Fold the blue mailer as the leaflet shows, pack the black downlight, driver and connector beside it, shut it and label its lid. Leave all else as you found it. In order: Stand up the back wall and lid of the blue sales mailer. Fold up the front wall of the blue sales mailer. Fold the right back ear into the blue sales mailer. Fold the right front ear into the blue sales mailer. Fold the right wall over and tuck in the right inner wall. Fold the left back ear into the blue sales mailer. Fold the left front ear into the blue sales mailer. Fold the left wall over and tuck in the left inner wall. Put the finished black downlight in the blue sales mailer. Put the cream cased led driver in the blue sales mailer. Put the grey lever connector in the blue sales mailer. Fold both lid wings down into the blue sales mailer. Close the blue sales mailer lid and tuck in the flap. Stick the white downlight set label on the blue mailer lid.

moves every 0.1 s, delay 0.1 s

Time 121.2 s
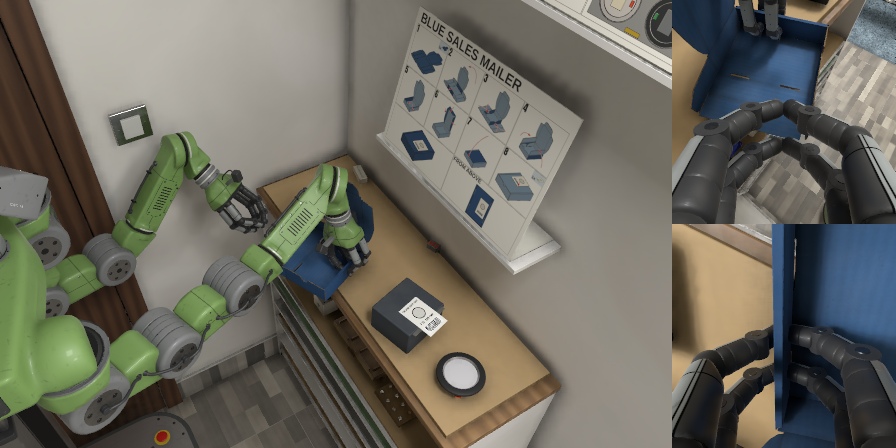C547 R506788488522597487418525551000t519494645i518509643m482508643r482492644e444744437 L448768504568567471461500408000t519505646i518493646m482492646r482505646e362774479

R498500510498476494500
R497500510498476494500i500463474m500465475r500539469
R496501510499476495500
R495502510499476495500
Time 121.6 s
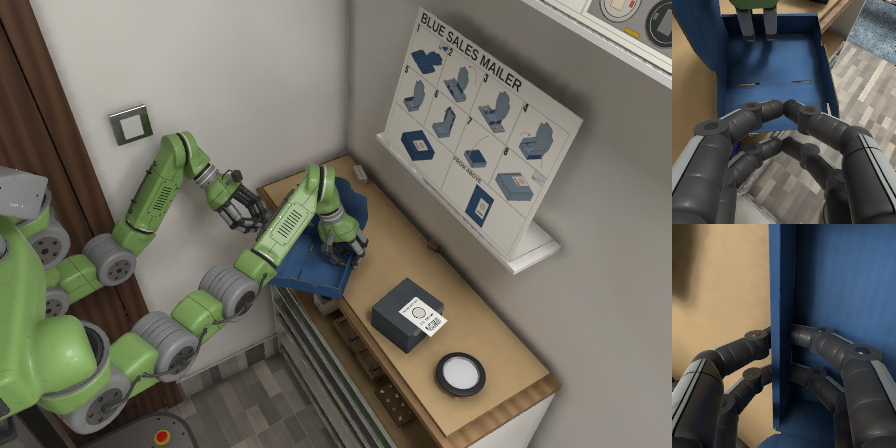C547 R506787494533594495407534516000t519493645i518509643m482508642r482492645e440753438 L448768504568567471461500408000t519506646i518492646m482492646r482505646e362774479

R495502509499475496500
R494502508499475496500
R493501507500475496500t500528481i500464475m500466476r500540468 Lr500497498
R492502508500475497500
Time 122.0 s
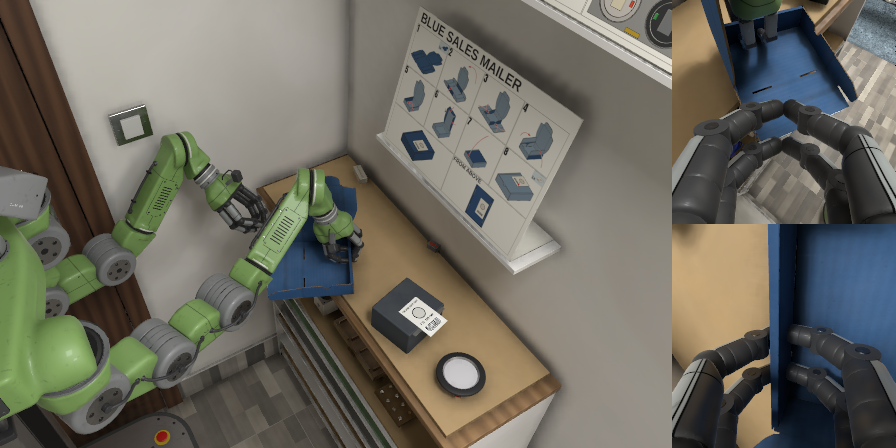C547 R504787498537593506408537488000t519493646i518509643m482507642r482491645e439758437 L448768504568567471461500408000t519506646i518492646m482492646r482505646e362774479

R492502508500475497500
R492503507500476498500 Lm500503499
R495503505501483498500
R498502502501492499500
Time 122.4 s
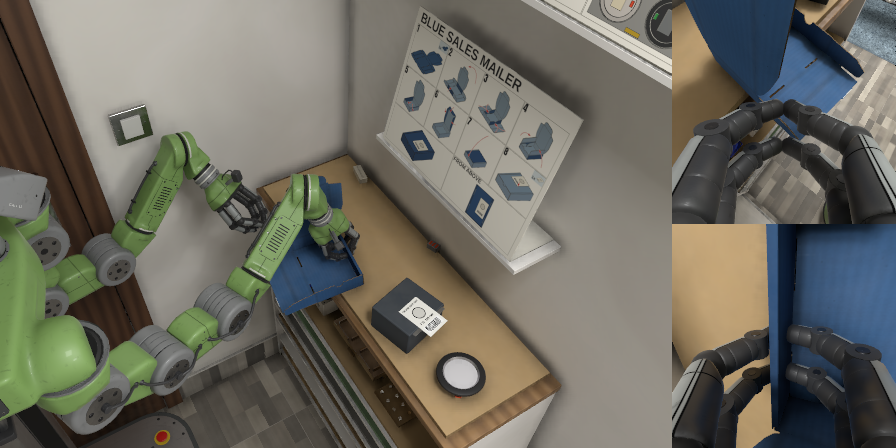C547 R501787503535592519420540455000t519493645i518509643m482507642r482491645e437764434 L448768504568567471461500408000t519506646i518492646m482492645r482505646e362774479

Lt500497499
hold
R500500499500500500500
Ri500464476m500466477r500541467
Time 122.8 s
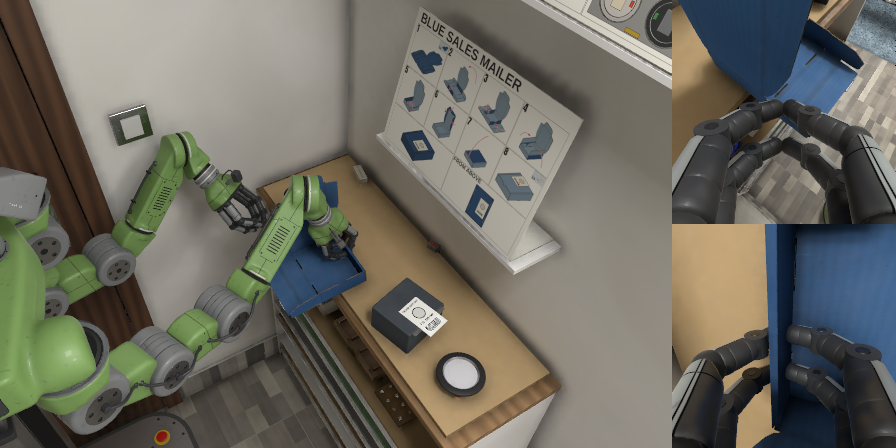C547 R500787503535592520421540453000t519493645i518509643m482507642r482491645e437763435 L448768504568567471461500408000t519505646i518492646m482492645r482505646e362774479

hold
hold
hold
R500499499500500500500
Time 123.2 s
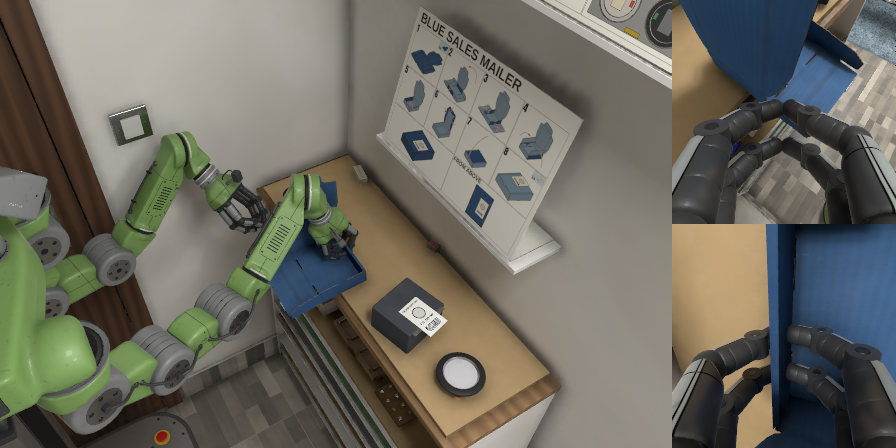C547 R500787503534592520421539453000t519493645i518509643m482508642r482492645e438763435 L448768504568567471461500408000t519505646i518492646m482492645r482505646e362774479

hold
hold
Lm500504499r500496499
hold
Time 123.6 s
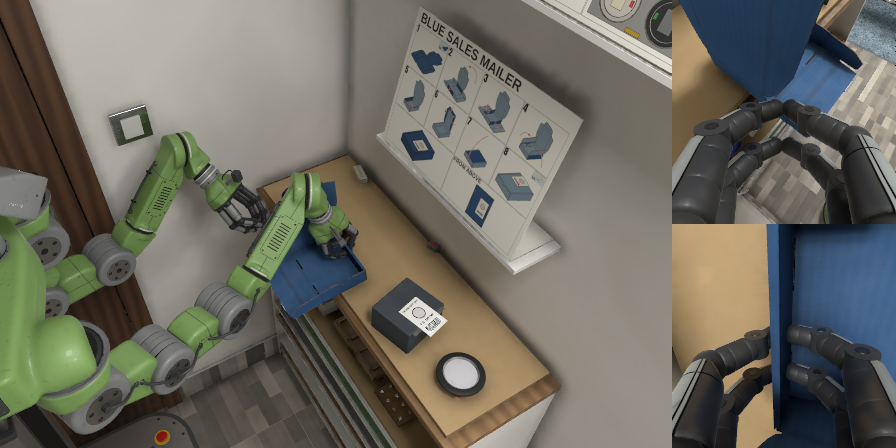C547 R500787503534592519421539452000t519493645i518509643m482508643r482492644e438762435 L448768504568567471461500408000t519505646i518492646m482492646r482505646e362774479

Rt500520489i500475487m500476487r500529481 Lt500500499i500501499m500502499r500498499
Rt500505498i500494498m500494498r500508497 Lt500516503i500486503m500486503r500514503
Rt500499500i500501500m500501500r500499500 Lt500533504i500463503m500463503r500539503
R499500498t500499500i500501500r500499500 Lt500543501i500453500m500453500r500550500
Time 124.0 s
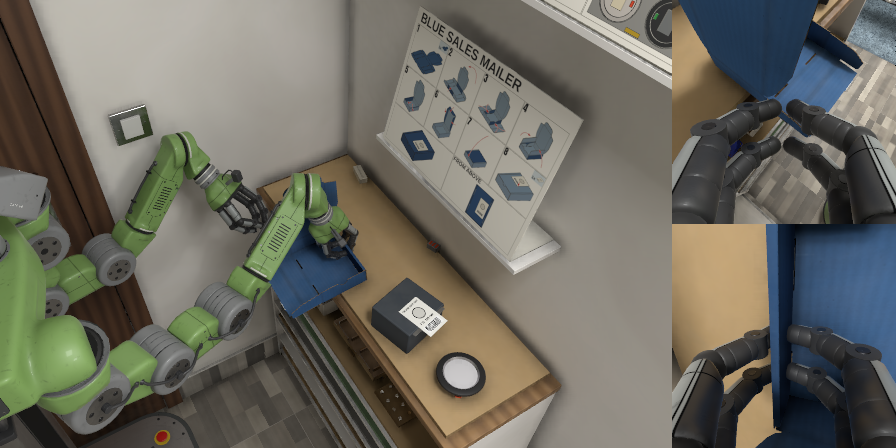C547 R500787503534592519421539452003t519491646i518510644m482509643r482490645e438762435 L448768504568567471461500408026t519521649i518479649m482479649r482519649e362774479

Rt500499499i500502500m500502500r500499499 Lt500537497i500463498
Rt500499499i500502500m500502500r500499499 Lt500521497i500480497
Rt500491500i500508501m500509502r500494500 Li500493498m500493499
Rt500484500i500515502m500516503r500486501
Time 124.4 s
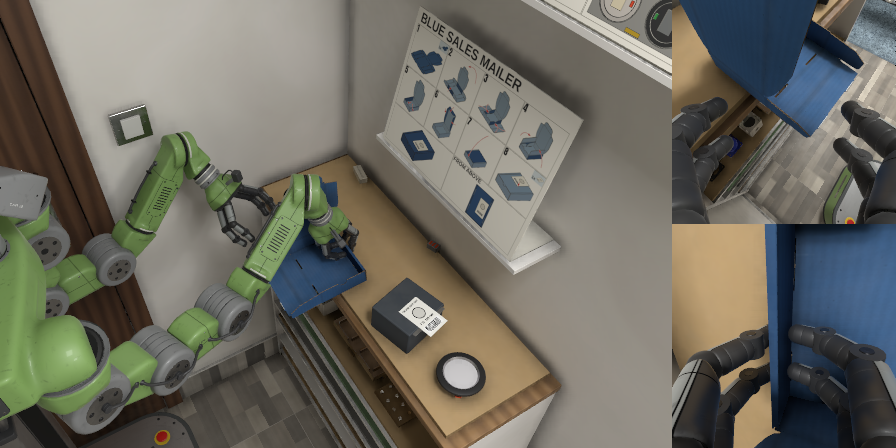C547 R500787503534592519421539453007t519489646i518512644m482511643r482488645e437763435 L448768504568567471461500408096t519556647i518444647m482445647r482556647e362774479

Rt500487500 Lr500501500
Ri500508502m500508502r500492501
Rt500499501i500502501m500502501 Lt500499500i500501500m500501500r500499500
hold
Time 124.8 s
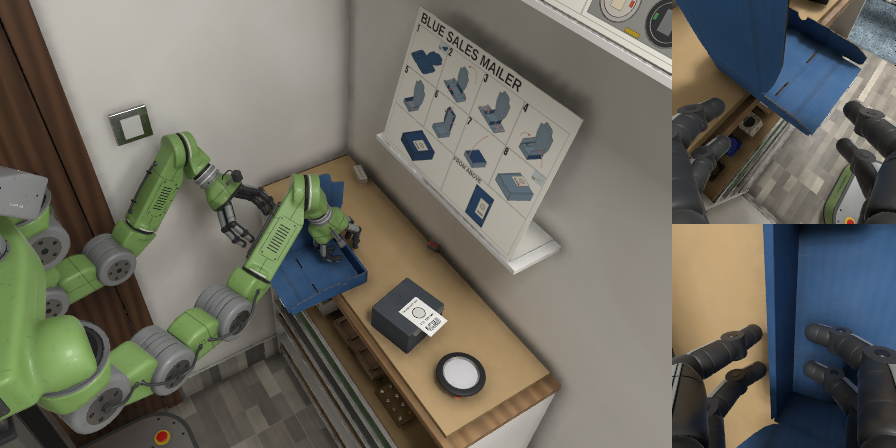C547 R500787503534592519421539453035t519475646i518526646m482525646r482475646e437763435 L448768504568567471461500408098t519557647i518443647m482443647r482557647e362774479

L500499497501500501500
L501499494502499504500
L503499489503498506500e507496498
Re501499501 L505499483503495507500e510501495
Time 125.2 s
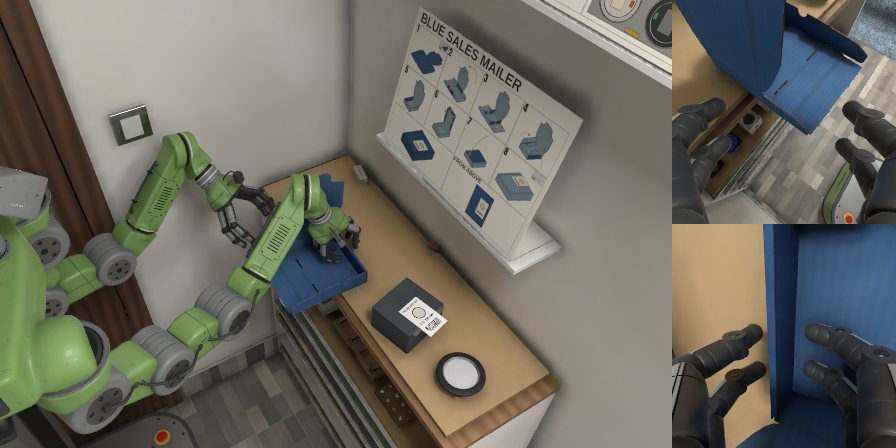C547 R500787503534592519421539453034t519475647i518525646m482525647r482475646e437763435 L448768503566570473462500408097t519556647i518444647m482444647r482556647e363773479

R501499496503499501500e501498500 L506501477503491507500e510507491
R506499490510498507500e502500495 L508502471502487505500e507512485
R510499483516497513500e509503487 L510504467501483502500e503516480
R512497479518496517500 L511508465501479498500
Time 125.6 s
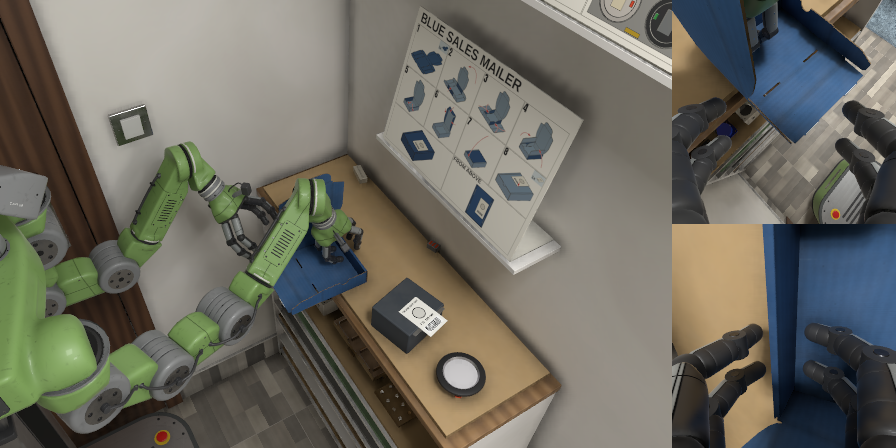C547 R502787501526592530419537455034t519475647i518525646m482525647r482475646e441764429 L452769492564576486479500402096t519556647i518444647m482444647r482556647e366777473

R512495479518496517500 L510510466501476494500
R511496481516496516500 L509510470501474488500
R508498484514497514500 L507509476501474484500
R507500487513497513500 L506507482503475481500
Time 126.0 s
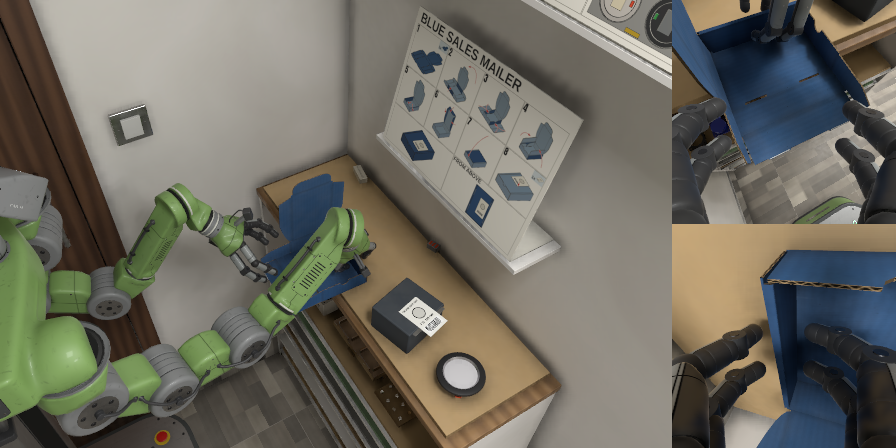C547 R506785495506587549414529458034t519475647i518525646m482525647r482475646e448765421 L457773481573568509510502401096t519556647i518444647m482444647r482556647e363786464

R506503489511498510500 L506505487504476480500
R504507492507499507500 L507501491506477479500
R502510496 L507498495507481481500
R500510498501500501500 L504497498506489488500
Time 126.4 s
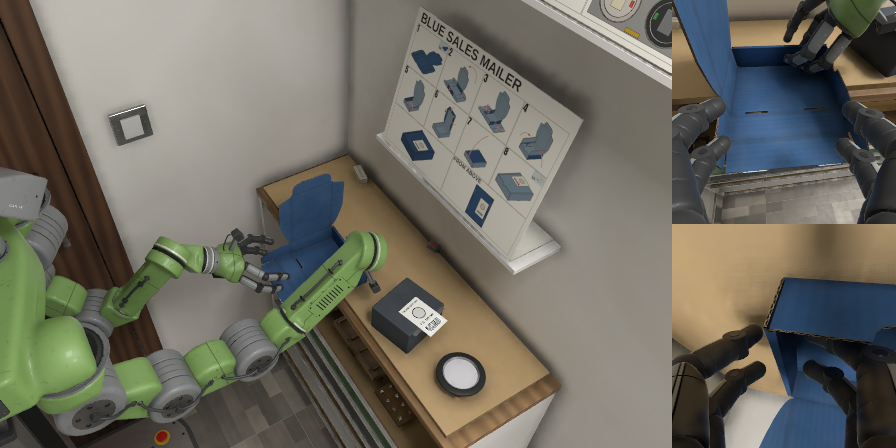C547 R508786491494580560412524459032t519475647i518523645m482525647r482475646e453766414 L460773477581545538542500409096t519556647i518444647m482444647r482556647e354798457

Re503510500 L502499500503496495500
Ri500504502e503509500
Ri500505503e502507502
Re502507500
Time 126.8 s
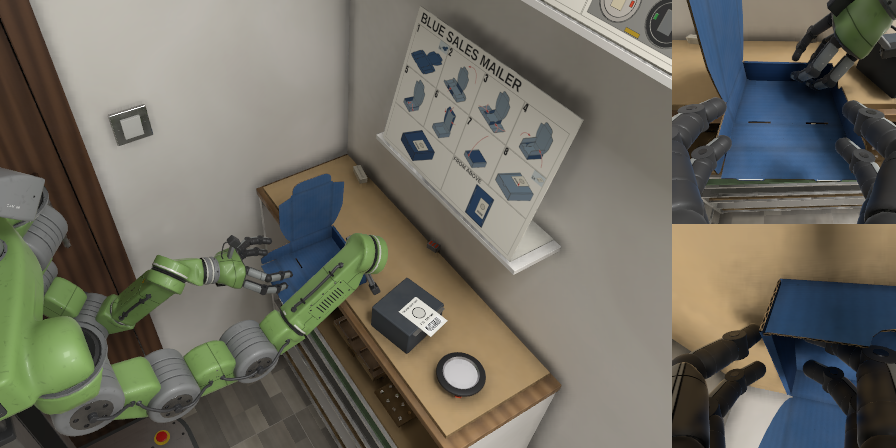C547 R508786491494579560412524460031t519475647i518523645m482525647r482475646e453766414 L460773477581537545548500412096t519556647i518444647m482444647r482556647e352800456

Ri500505503e501507501
Ri500506503e501507501
Ri500506504e501507501 L501500501
Re501507501
Ri500507504e501507500
Re501507500
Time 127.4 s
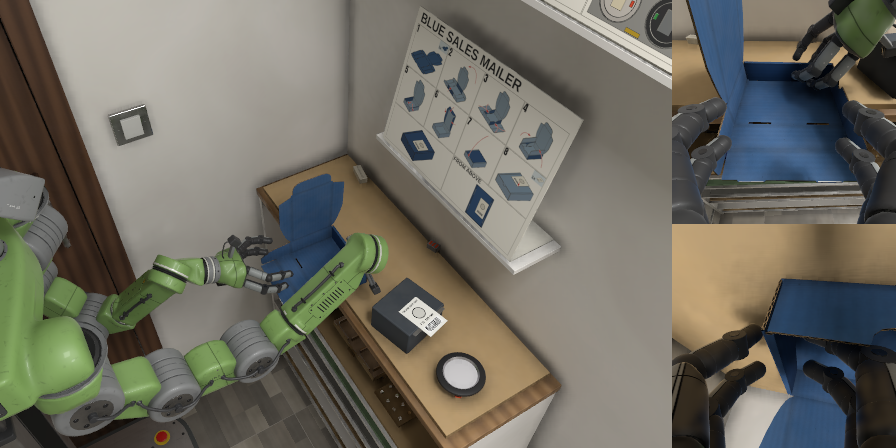C547 R508786491494580560412523460032t519475647i518523646m482525647r482475646e453766414 L461773477581537545548500412096t519556647i518444647m482444647r482556647e353800456

Ri500508503e501508500
Re501508500
Ri500509503e501508500
Re501508500
Re501508500 L510494503501496499500
Ri500510503e500508501 L522486506502491497500
Re500508501 L530482509502489497500
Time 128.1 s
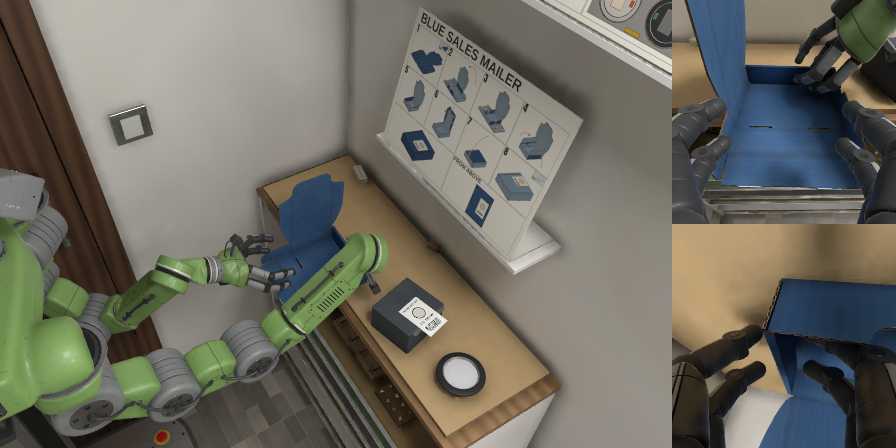C547 R508786491494580560412524460032t519475647i518523646m482525647r482475646e453766414 L465770479579535550553500415096t519556647i518444647m482444647r482556647e358799455

Ri500511503e500508501 L530483511502488497500
Re501508500 L526486513501489498500
Ri500511503e501508499 L521488514501491498500
Re501508499 L516491516501492499500
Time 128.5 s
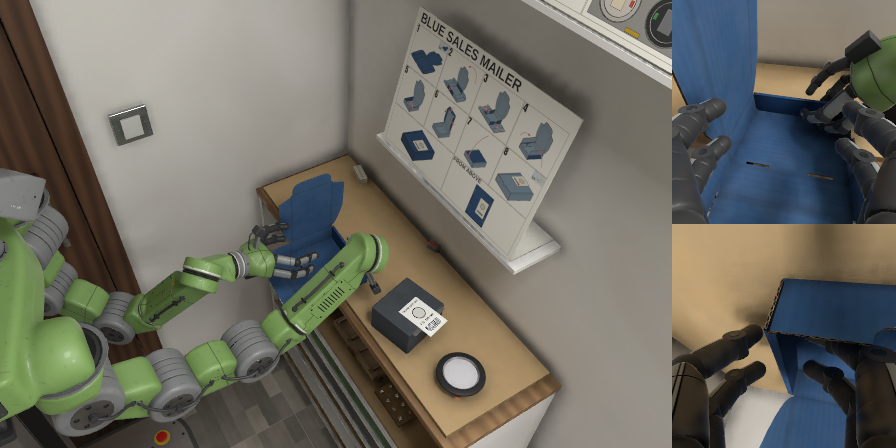C547 R508786491494579560412524460033t519475647i518524646m482525647r482475646e453766414 L475764485572532562565500424096t519556647i518444647m482444647r482556647e373794453

Re501508500 L512493517501493499500
Ri500512503e501508500 L505496517501495499500
Re501508500 L498498517500497499500
Re501508500 L495500512
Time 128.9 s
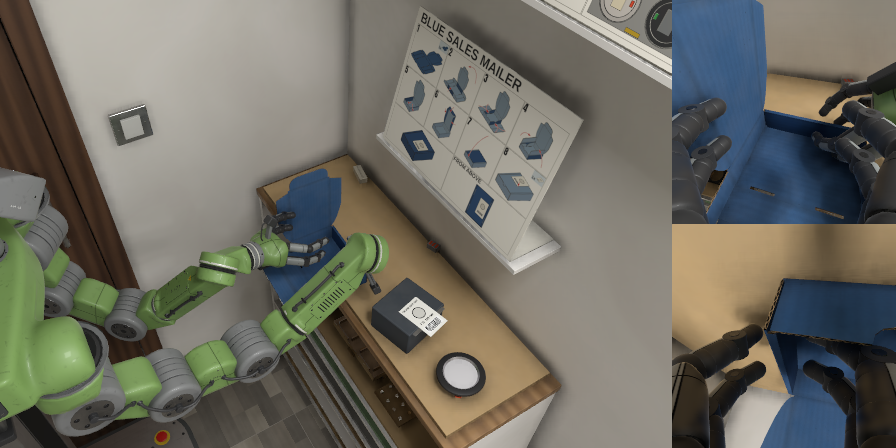C547 R508786491494579560412524460033t519475647i518524646m482525647r482475646e453766414 L478762492567531568571500430096t519556647i518444647m482444647r482556647e377792454

Ri500512503e501508500 L497500506500500500500
Re501508500 L499505493500503500500
Ri500513503e501508500 L499512480500507500500
Re501508500 L496519475501510499500
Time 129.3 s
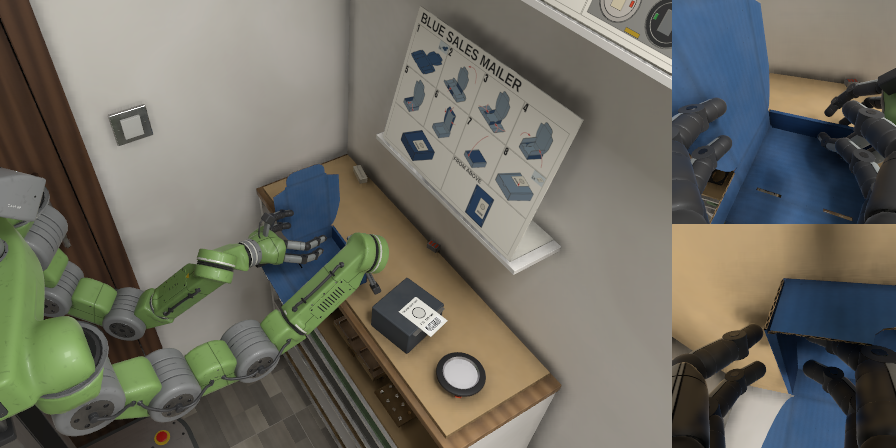C547 R508786491494579560412524460033t519475647i518524646m482525647r482475646e453766414 L477763491569531566569500428096t519556647i518444647m482444647r482556647e376793455

Re501508500 L492522479502510499500
Re501508500 L490523485502509498500
Ri500514503e501508500 L490525489501508497500
Re501508500 L490526492501508497500
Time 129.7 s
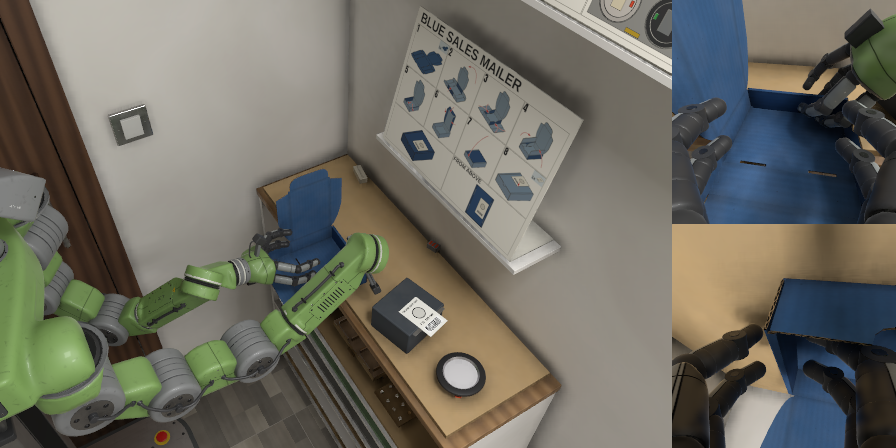C547 R508786491494579560412524460033t519475647i518524646m482525647r482475646e453766414 L474772483578528557559500419096t519556647i518444647m482444647r482556647e365799454

Re501508500 L490526494502507497500
Re501508500 L491527496502506498500
Ri500515503e501508500 L492528497502505498500
Re500508500 L495527498e484504502
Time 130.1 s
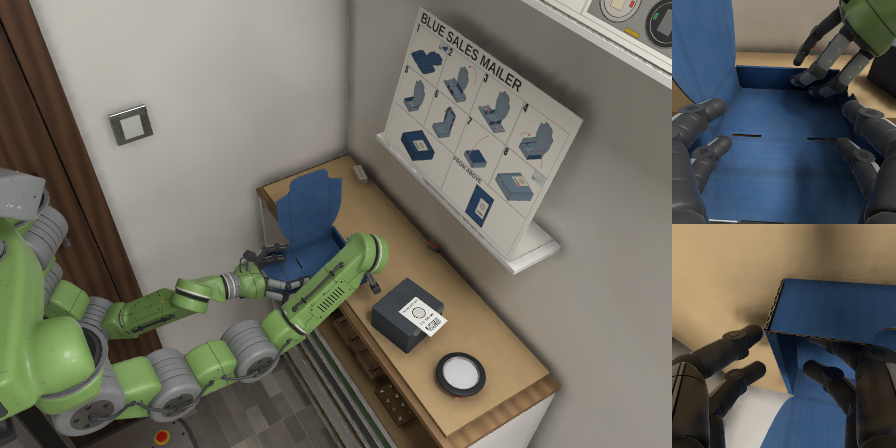C547 R508786491494579560412524460033t519475647i518524646m482525647r482475646e453766414 L470783480583524550551500414096t519556647i518444647m482444647r482556647e352804456

Re499507500 L499527499500502499500e486507502
L501520500
Ri500516503
L497495498
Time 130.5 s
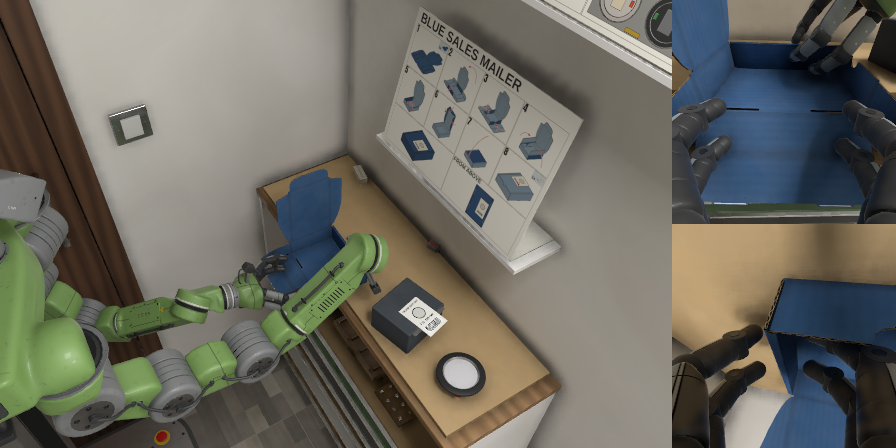C547 R508786491494579560412524460033t519475647i518524646m482525647r482475646e453767414 L469792480585522548549500413096t519556647i518444647m482444647r482556647e345807457

L492482495
L484475494
Ri500516503 L476477494
L468486496
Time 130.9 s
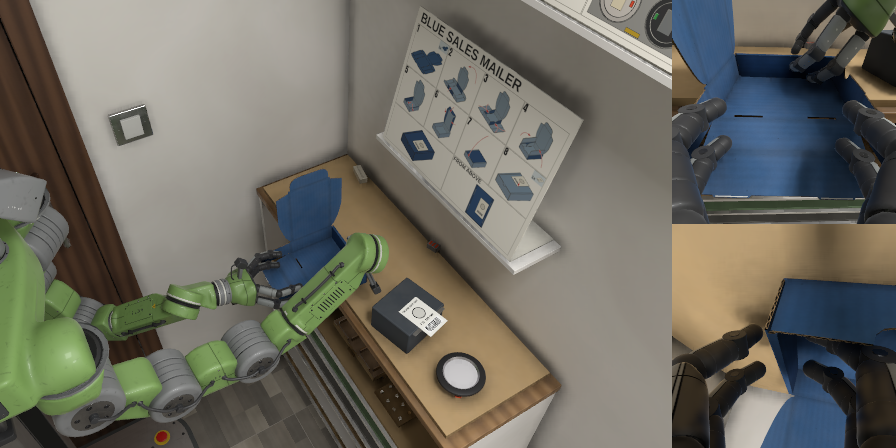C547 R508786491494579560412524460033t519475647i518524646m482525647r482475646e453767414 L463784477585522547549500413096t519556647i518444647m482444647r482556647e342806457

L465494500
L468501511
Ri500517503 L475505524
L493506529
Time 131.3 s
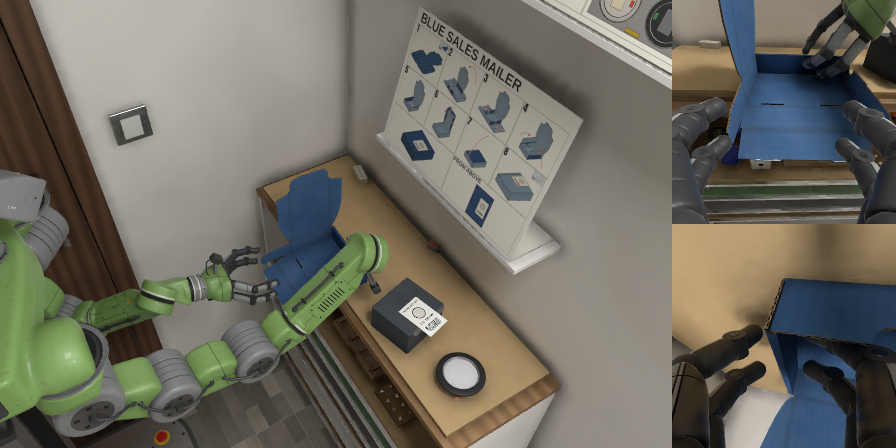C547 R508786491494579560412524460033t519475647i518524646m482525647r482475646e453767414 L451783480585523547549500413096t519556647i518444647m482444647r482556647e332805458

L513506525
L524504510
L523502495
Ri500517503 L520499484
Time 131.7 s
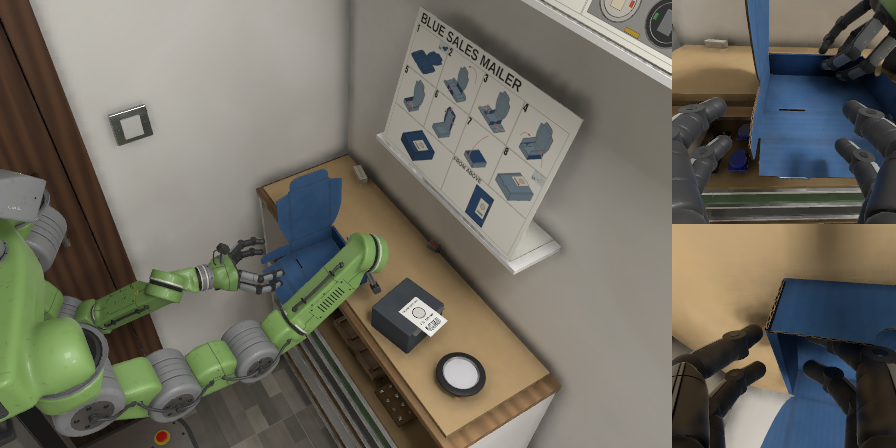C547 R508786491494579560412524460034t519475647i518525646m482525647r482475646e453767414 L457785487585523548549500413096t519556647i518444647m482444647r482556647e335805457

Ri500517503 L518499481
L523498485
L529498492
Ri500518503 L534496501
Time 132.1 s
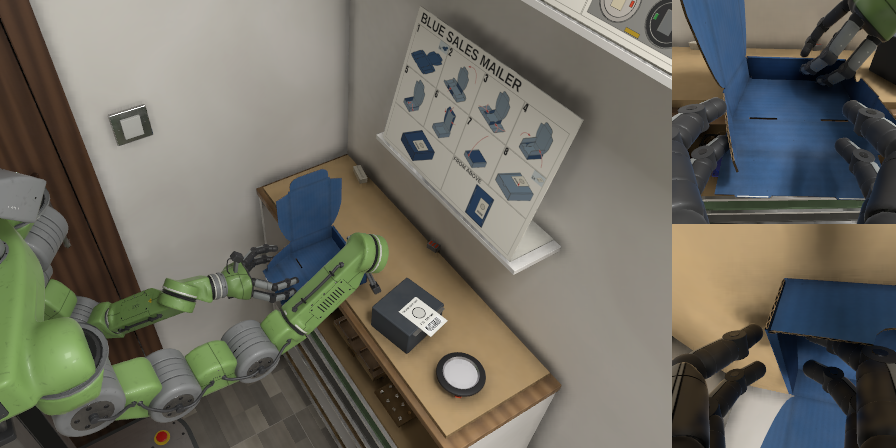C547 R508786491494579560412524460033t519475647i518525646m482525647r482475646e453767414 L467784481585522548549500413096t519556647i518444647m482444647r482556647e346805457

L535496509
L536497515
L536498517
L525499512
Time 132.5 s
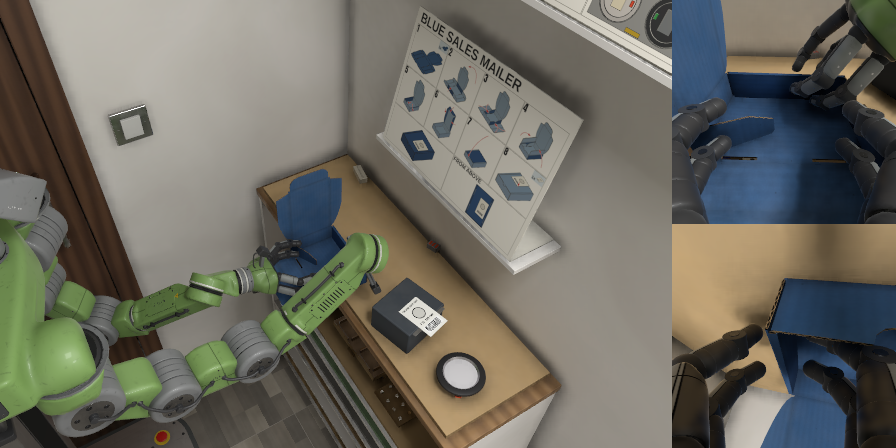C547 R508786491494579560412524460033t519475647i518525646m482525647r482475646e453767414 L480783486585523548549500413096t519556647i518444647m482444647r482556647e356804457

Ri500518503 L510499505
L486498493
L464496481
L457497475
